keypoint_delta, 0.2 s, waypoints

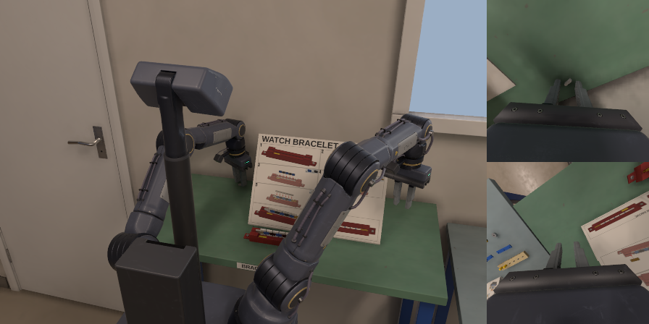R 422 706 1072, 0 100 0, -76 0 66, 23. L -38 867 1491, 8 99 7, -63 0 78, 28. Base. Camera 887, -2 47 88, 100 3 0

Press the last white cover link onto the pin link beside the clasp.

R500500500 L499504500
